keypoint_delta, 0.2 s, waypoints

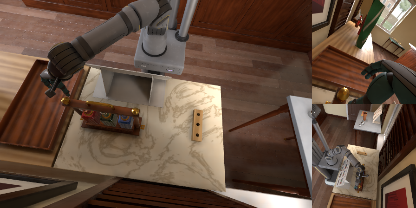R -310 489 251, -9 98 -16, -88 0 48, 60, tips 12 3 104, 20 76 105, 5 76 106. Base. Camera 802, 7 92 39, 100 -8 0

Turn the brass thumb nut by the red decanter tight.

R508485562505482457483482426t500500500i500500500m500500500
